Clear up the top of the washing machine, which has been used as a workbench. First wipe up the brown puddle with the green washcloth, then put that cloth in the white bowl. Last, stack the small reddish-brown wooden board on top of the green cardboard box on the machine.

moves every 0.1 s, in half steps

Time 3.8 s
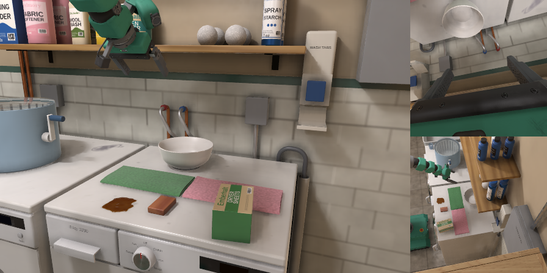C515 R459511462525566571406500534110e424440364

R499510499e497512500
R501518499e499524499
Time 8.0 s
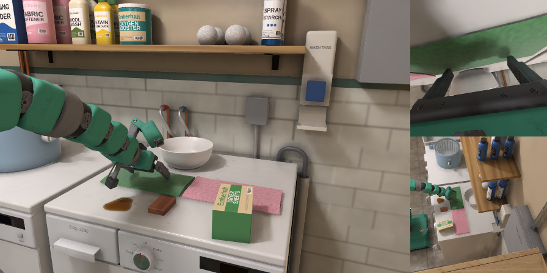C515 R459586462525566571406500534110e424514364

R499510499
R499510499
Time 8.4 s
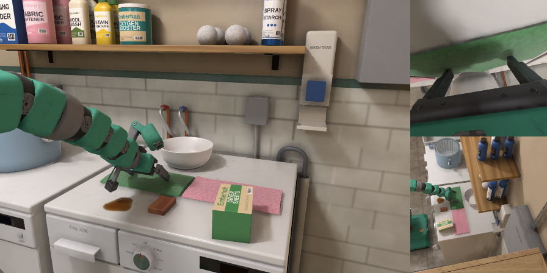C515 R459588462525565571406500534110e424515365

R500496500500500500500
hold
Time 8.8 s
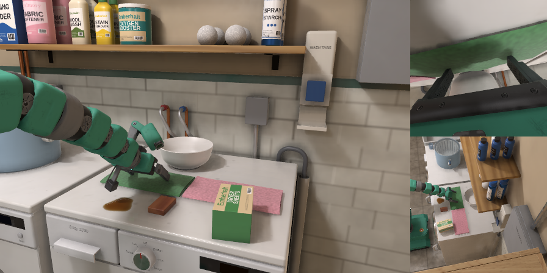C515 R459587462525565571406500534110e424515365

hold
hold
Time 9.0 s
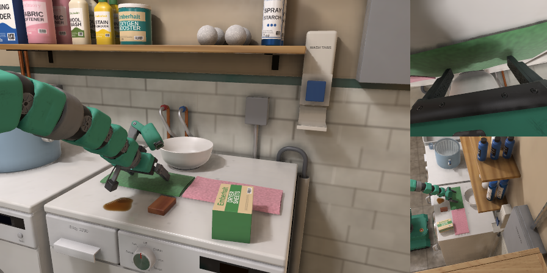C515 R459587462525565571406500534110e424515365

R500502500499502499500
R500504500499502499492
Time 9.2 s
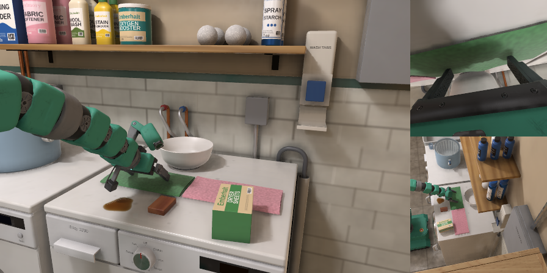C515 R459588462526566571406500535110e423515365

R500504500
hold
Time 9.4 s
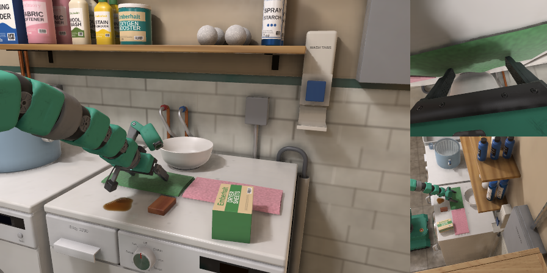C515 R459588462526565571406500535102e423515365

R500502500500500500492
hold
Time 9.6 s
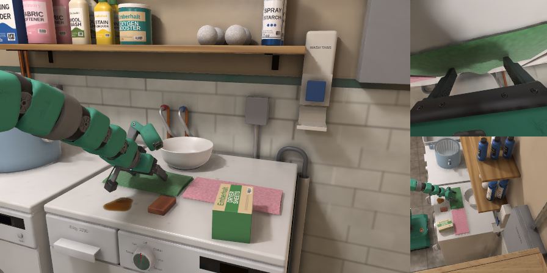C515 R459588462526565571406500535095e423515365

R500502500499500499492
hold
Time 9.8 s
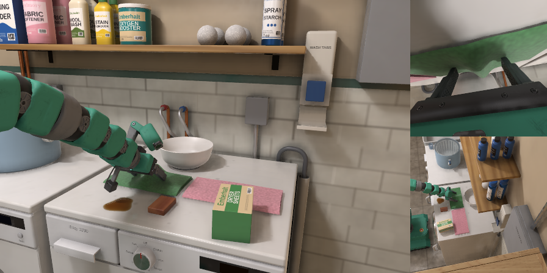C515 R459588462527565571406501535088e423515365

R500502500499500501492
hold
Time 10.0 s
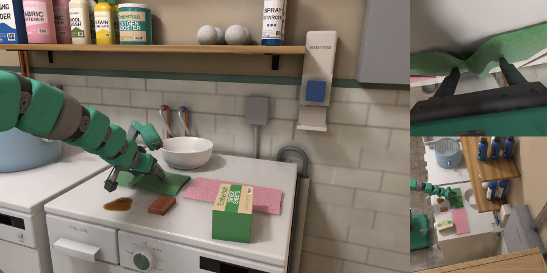C515 R459588462526565571406500535080e423515365

R500502500500500500492
hold
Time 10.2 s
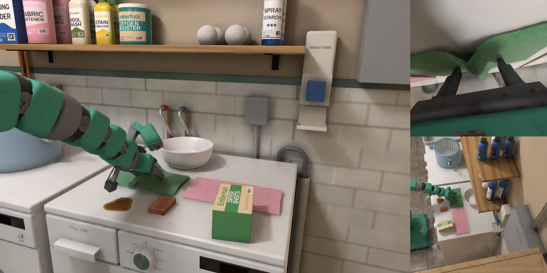C515 R459588461526565571406500535073e423515365

R500502500499500499492
hold
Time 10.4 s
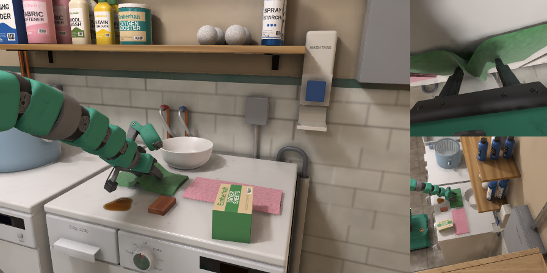C515 R459588461527565571406501535065e422515365

R501502501499500501492
hold
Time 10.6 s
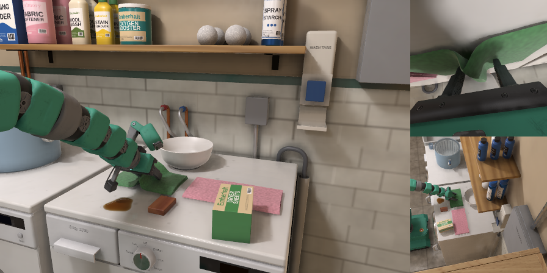C515 R459588461526565571406500535058e423515365

R500504500500500500492
hold
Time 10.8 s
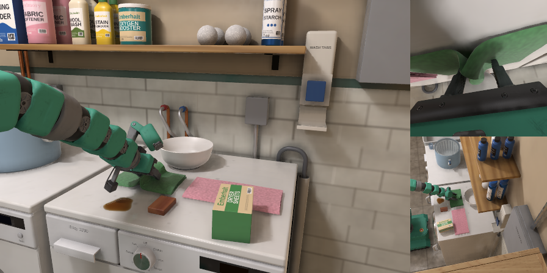C515 R459588461526565571406500535051e423515365

R500502500497500500492
hold
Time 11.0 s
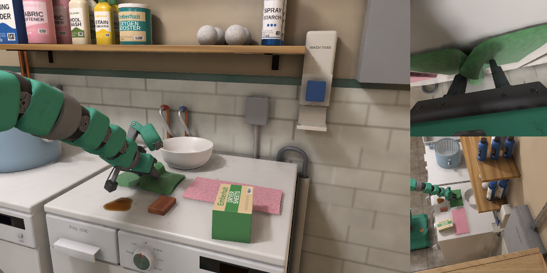C515 R459588461527565571406501535044e423515365

R500502500500498500492
hold
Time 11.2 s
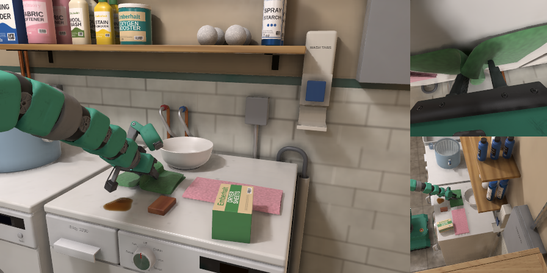C515 R459588461526565571406500534038e423515365

R500504500499500501492
hold
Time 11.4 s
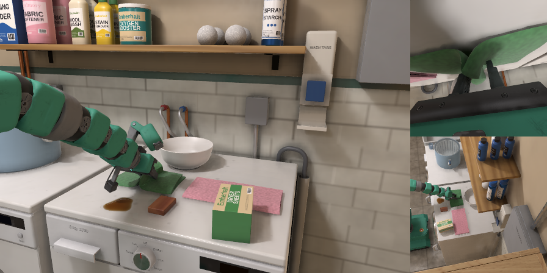C515 R459588461526565571406500534032e423515365

R501504501499500499492
R501502501499500499500
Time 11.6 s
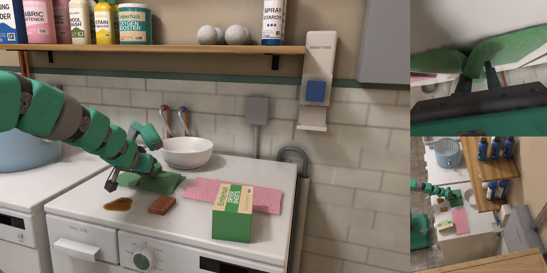C515 R459588461526565571406501534026e423515365

R501502501499500501492
hold
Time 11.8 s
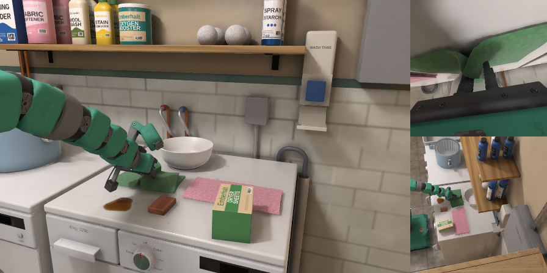C515 R459588461526565571406500534020e423515365

R500504500499500499492
hold
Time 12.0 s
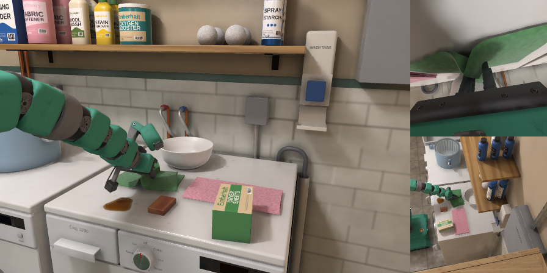C515 R459588461526565571406501534015e423515365

R500502500500500500494
R500502500499500501500
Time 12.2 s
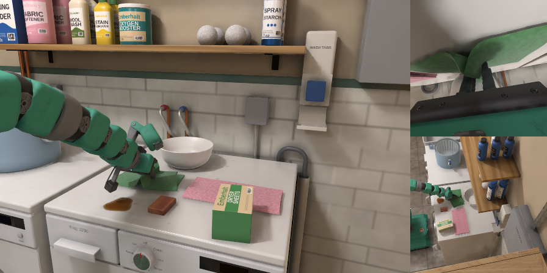C515 R459588461526565571406500534013e423515365

hold
hold
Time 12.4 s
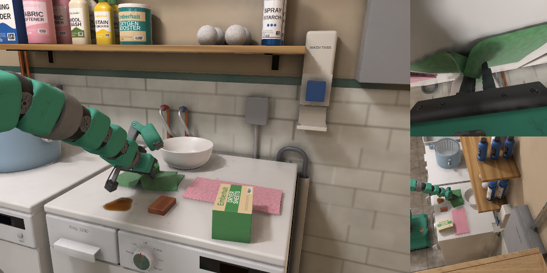C515 R459588461526565571406500534013e423515365

R500502500500500500494
hold
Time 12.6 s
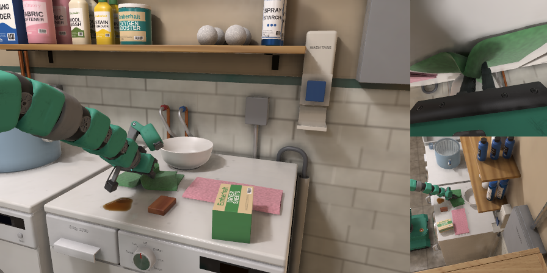C515 R459588461526565571406500535012e423515365

hold
R486488501497508500500
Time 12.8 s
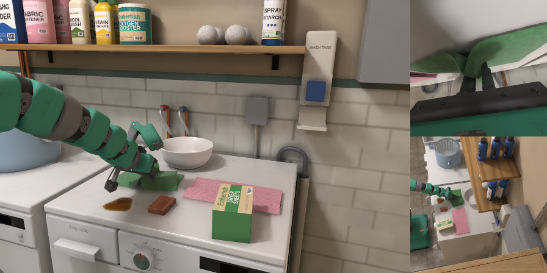C515 R459588461527565571406500535012e423515365

R469470499497518500495
R457452496499526499500
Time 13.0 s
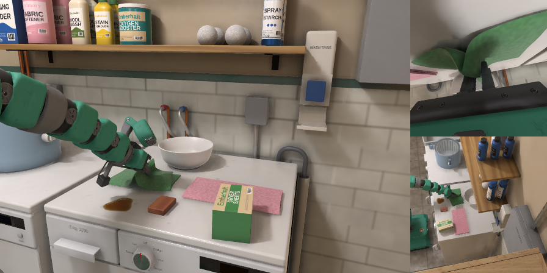C515 R455584462532566568409500542012e415513367

R454446491499534499500
R460454482500538500500
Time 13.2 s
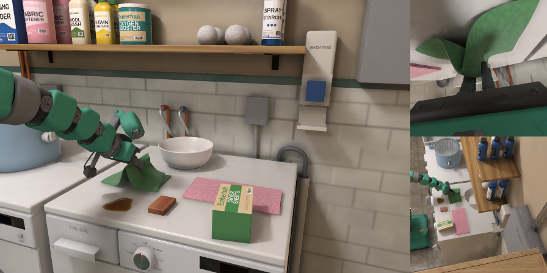C515 R449579461541566563415501553012e401511369

R471466476499538501500
R483480468499536501500
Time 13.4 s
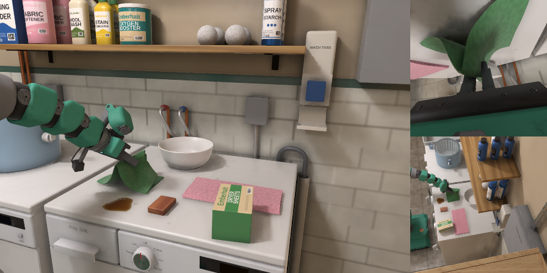C515 R446576458548567557423500564012e388512370

R490492464499536501500
R493496461500538500500
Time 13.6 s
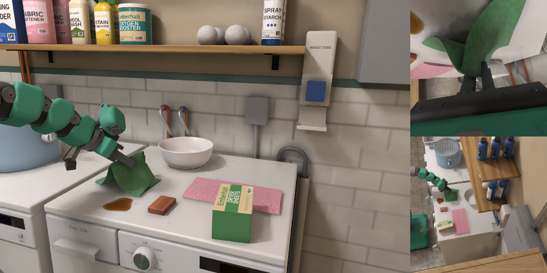C515 R445576454555567551432500573012e380514371

R493496461499538501500
R491494459499538501500
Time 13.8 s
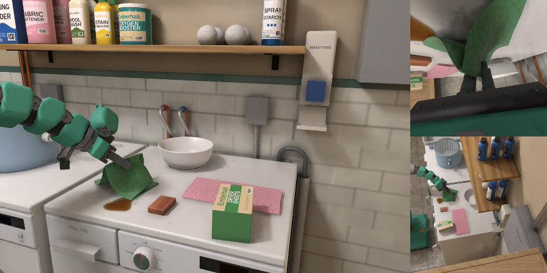C515 R444576449561567542443500582012e373518372

R493494458499538501500
R491494459499538501500
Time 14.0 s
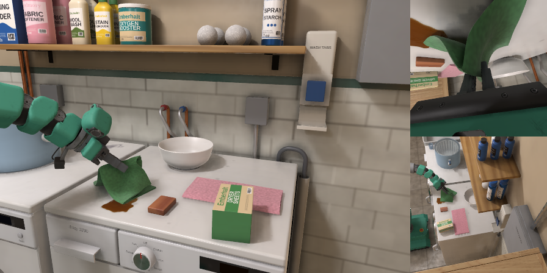C515 R443576445566567534454500589012e367521373

R490494461499538501500
R490498458499538501500
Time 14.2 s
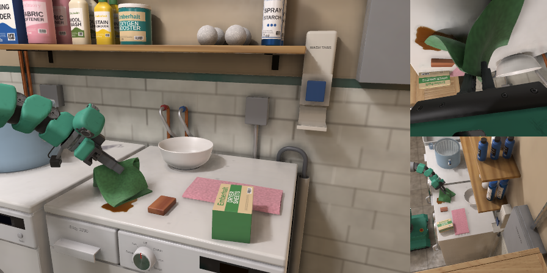C515 R442576441570568524467500594012e363524374

R491504457500538503500
R497514456500536503500e489518517
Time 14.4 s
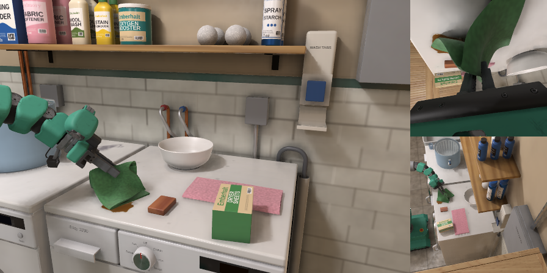C515 R441577436572568516480499598012e360527376

R501524457499536501500e499510518
R507534454497536503500e508506518
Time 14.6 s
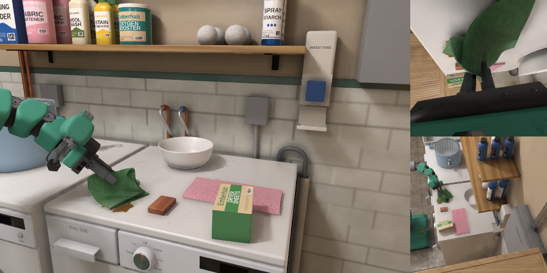C515 R441580431573568506492500600012e359529377

R507538457499534504500e509510519
R508532464500528503500e506514517
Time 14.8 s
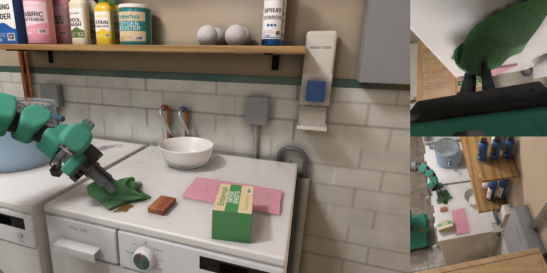C515 R442585427572569497504500600012e360530379

R505522474499520501500e508506512
R504512487
